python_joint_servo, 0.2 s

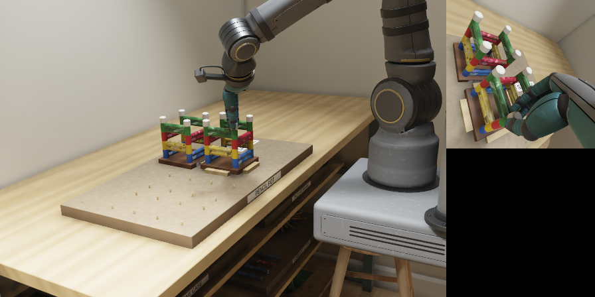R joints 22 -1 52 121 -41 63 107, 400 82 941, 0 0 -100, 56 -83 0, 9, tips 13 28 104, 17 49 105, 4 50 105. Torso joints 476. Base. Camera -145 999 1230, 50 -81 -31, -86 -52 -5
arm.servo_j([0.378, -0.018, 0.909, 2.119, -0.713, 1.108, 1.861])
arm.gripper.move(0.009)
arm.move_thumb(0.013, 0.028, 0.104)
arm.move_index(0.017, 0.049, 0.105)
arm.move_middle(0.004, 0.050, 0.105)
torso.move(0.476)
base.move(0.000, 0.000, 0.000)

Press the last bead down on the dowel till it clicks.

arm.servo_j([0.376, -0.008, 0.911, 2.119, -0.722, 1.108, 1.871])
arm.move_thumb(0.013, 0.027, 0.104)
arm.move_index(0.017, 0.050, 0.105)
arm.move_middle(0.004, 0.051, 0.105)
